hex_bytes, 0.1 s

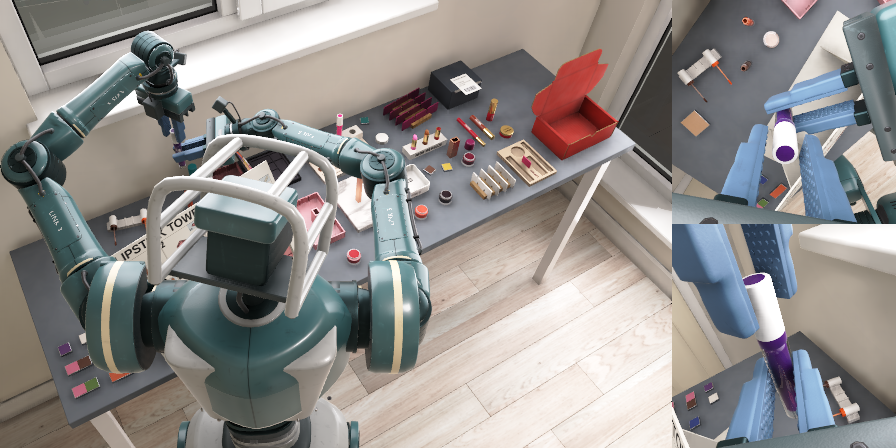R -318 1031 972, -95 29 -11, -11 0 99, 15. L -320 969 971, 1 100 -1, 86 -1 -51, 26. Base. Camera 1366, 2 80 60, 100 -2 0

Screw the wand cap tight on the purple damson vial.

800800800800800800FFF7FD8057FB8008036D6C3E800800800
